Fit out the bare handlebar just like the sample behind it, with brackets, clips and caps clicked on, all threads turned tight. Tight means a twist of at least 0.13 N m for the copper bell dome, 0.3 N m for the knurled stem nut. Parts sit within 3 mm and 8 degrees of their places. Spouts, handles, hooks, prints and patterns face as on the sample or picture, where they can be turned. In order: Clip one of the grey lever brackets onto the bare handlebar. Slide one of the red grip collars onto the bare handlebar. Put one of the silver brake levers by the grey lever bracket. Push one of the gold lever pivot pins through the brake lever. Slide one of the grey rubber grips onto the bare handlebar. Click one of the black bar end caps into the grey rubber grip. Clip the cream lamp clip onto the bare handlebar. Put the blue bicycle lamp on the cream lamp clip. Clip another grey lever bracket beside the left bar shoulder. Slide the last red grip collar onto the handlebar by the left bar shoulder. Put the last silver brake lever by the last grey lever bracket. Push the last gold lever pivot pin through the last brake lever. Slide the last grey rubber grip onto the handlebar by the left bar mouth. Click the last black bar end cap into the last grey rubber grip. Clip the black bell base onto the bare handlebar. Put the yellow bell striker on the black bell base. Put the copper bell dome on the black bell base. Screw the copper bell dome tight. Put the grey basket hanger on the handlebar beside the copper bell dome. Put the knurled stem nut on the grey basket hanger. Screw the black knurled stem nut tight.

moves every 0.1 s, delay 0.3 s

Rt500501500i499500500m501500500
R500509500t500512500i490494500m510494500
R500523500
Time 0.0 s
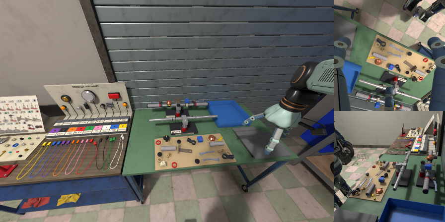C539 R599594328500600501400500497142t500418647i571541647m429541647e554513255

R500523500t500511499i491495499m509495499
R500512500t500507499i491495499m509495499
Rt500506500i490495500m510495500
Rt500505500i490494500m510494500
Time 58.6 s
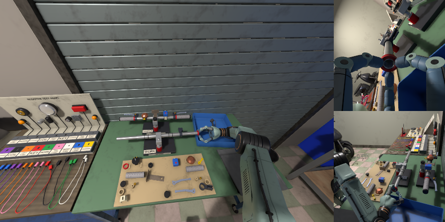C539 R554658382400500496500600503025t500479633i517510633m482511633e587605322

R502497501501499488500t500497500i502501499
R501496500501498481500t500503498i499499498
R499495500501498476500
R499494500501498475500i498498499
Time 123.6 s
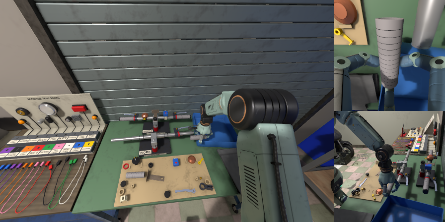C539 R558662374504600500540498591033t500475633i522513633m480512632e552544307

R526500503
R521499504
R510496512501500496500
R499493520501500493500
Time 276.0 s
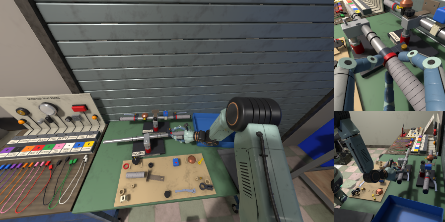C539 R510655377414536537551549571034t500480642i525513645m477513644e558555315

R513501502
R512500502t500496501i501500500
R507500502t500493503i502501501m498501501
Rt500492503i502502501m497502502
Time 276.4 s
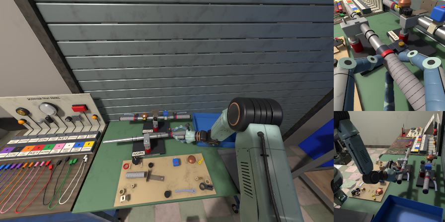C539 R512656377415536537551549571034t500480642i524513645m477513644e559555315

hold
Rt500496501i501501500m498501501
Rt500505502i494497501m505497501
R499500499500499498500t500509502i491495501m509495501
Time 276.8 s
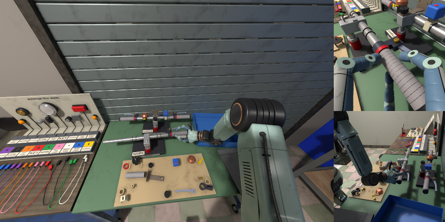C539 R516656378415536537551549571040t500474645i526514646m475514645e561556315

R498499499t500509501i491495501
R499499499499500499500t500503498i494496497m506496497
Rt500509494i483490490m517490490
R499500500t500516490i474485483m526485483
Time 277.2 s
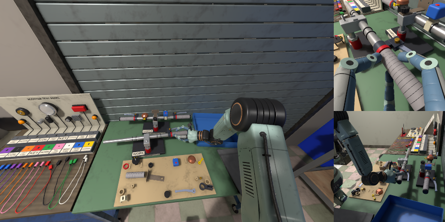C539 R515656378415538536552548571033t500477647i522513647m478513647e561556315

R500500500t500518489i470483479m530483479
R500500500t500518489i467482476m534483476
R499501500t500517490
R498501500i467483477m533485477
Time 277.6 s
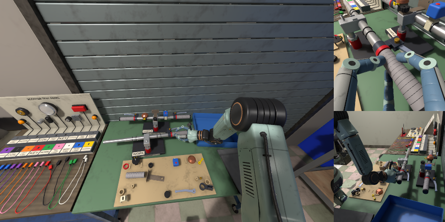C539 R515656378415538536552548571025t500484643i521511646m479510646e561555314

R496500499t500516491i467484477
R494500499
R492501499
R490501499
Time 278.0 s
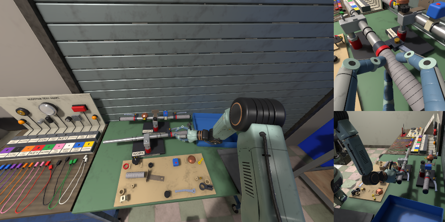C539 R515656378415538536552548571024t500485642i521510645m480509645e560555315

R489501499
hold
hold
R490502499508499501500
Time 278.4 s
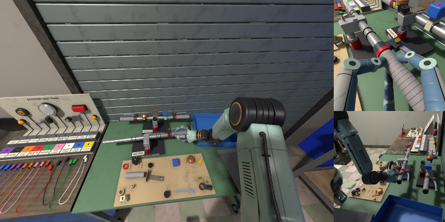C539 R514656378415538537552548570023t500487641i520511645m480510645e559555315

R490503498516499502500
R491504498519499502500
R491504498519499503500i469480477m533483478
R491505498519500503500
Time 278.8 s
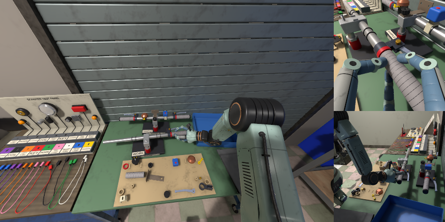C539 R514656378415535539552543574023t500488641i520513645m479510645e559555315

R491505498518500503500
R491504498511499502500
hold
R492503499501500500500
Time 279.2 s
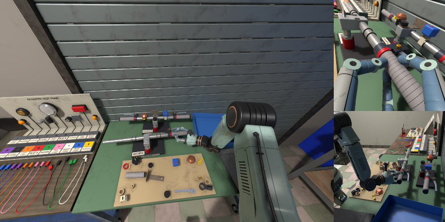C539 R513656377414520547551523583023t500488640i518516645m478506644e561561318

hold
hold
R492502500493500499500
R491500500485500498500
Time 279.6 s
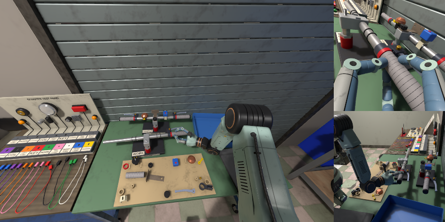C539 R513656377414516548550518585023t500488640i518516645m479506643e561564320

R491499500482500497500
R491499501481500497500
R492499501481500498500
R493499501482499498500
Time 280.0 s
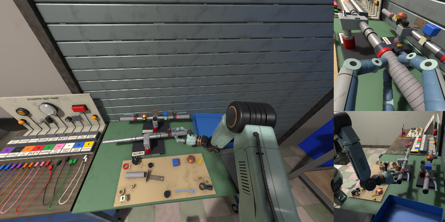C539 R513656377414524545551529581022t500489640i520515645m480508644e560561318

R496499501489499498500
R500499501i467483479
R500500501
R499500501499500500500t500514492i467486480m531483478
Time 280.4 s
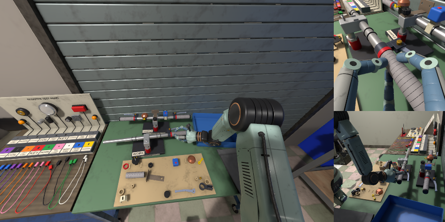C539 R513656378415537537552546572022t500488640i521511644m481510645e559556315

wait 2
R500500500t500508496i482493492m517491491
R501499500t500500499i499500500m501500500
Rt500498500i502501500m498501500
R501500500t500496500i503502500m497502499
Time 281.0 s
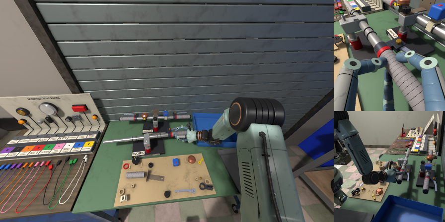C539 R514656378415538536552547571022t500487641i521510644m480509645e560555315

Rt500491502i505503500m496503499
Rt500487504i506505501m495505500
Rt500489504i503504501m496504501
R502498499498500500500t500492503i500502501m498503501
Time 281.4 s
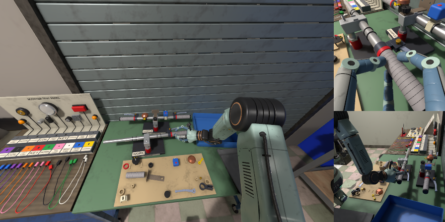C539 R515656378415538536552547571029t500484641i524511645m477510645e560555315

R510492493492499501500
R518485490484498503500t500497501i499500501
R522486497475496504500
R522492507468496504500
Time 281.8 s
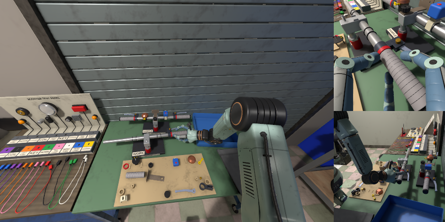C539 R515655377415539535552550570044t500471646i527515646m473515646e561555314

R521496513464496502500
R521496514465496500500
R523495515466497498500
R522496514469498497500
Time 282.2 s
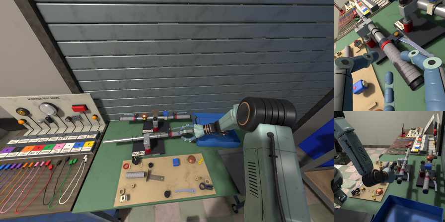C539 R525650377411544514545576547046t500469646i527515647m473515646e565554314

R514498509480499497500
hold
R500499500
hold
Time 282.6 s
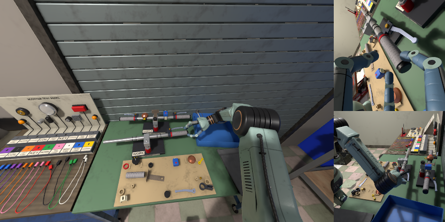C539 R534649382413548488547588509046t500469646i527515647m473515646e569567320

hold
hold
R502501501t500504500i496497500m504498500
R505502502
R507503503t500505500i496497500
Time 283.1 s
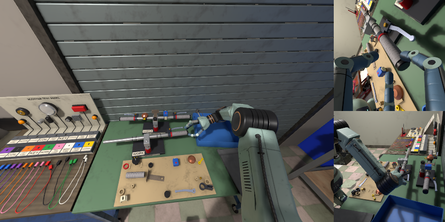C539 R534648382413548487547588507046t500469646i527515647m473515646e570569321

R508503503t500504500i495498500m504498500
R507504503t500504500i495498500
R507506502t500504500i495498500m503498500
R507508502t500504500i496497500m504498500
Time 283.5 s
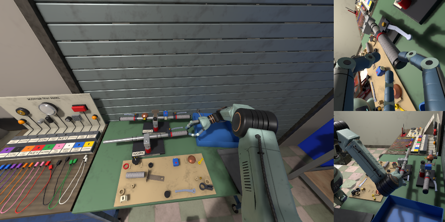C539 R536649383413548487547588507038t500473646i523513647m476513646e571571321

R507508502t500504500i496497500
R505508501t500504500i496497500m504498500
R503509500t500504500i495497500m504498500
R503509501t500504500i495498500
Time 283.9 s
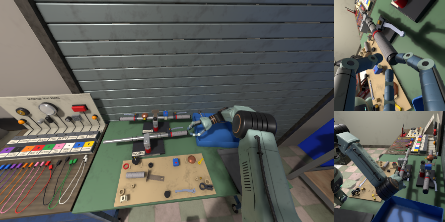C539 R539651384413548487547588507029t500478646i519511647m479512646e573574322

R503508501t500504500i495497500m504498500
R502508500t500504500i495497499m504498500
R501506500t500504500i495497499m504498500
R501503500t500504500i495497500m504498500
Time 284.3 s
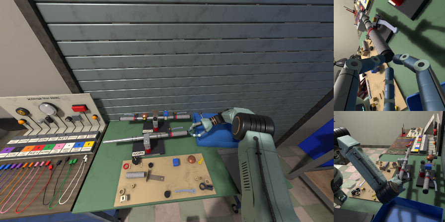C539 R541655384413548487547588507017t500483646i513507647m484509646e574578323

Rt500504500m504497500
Rt500504500i496498500m504497500
Rt500505500m504497500
R499501500t500505500m504498500
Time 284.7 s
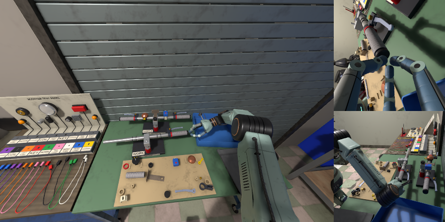C539 R542658384413548487547588507007t500488646i508504646m488507646e574580323

R496502499t500505500m505497500
R492503498t500503498i495497497m504498498
R491502499t500505497i493495496m506496496
R492501499t500505497m506496496
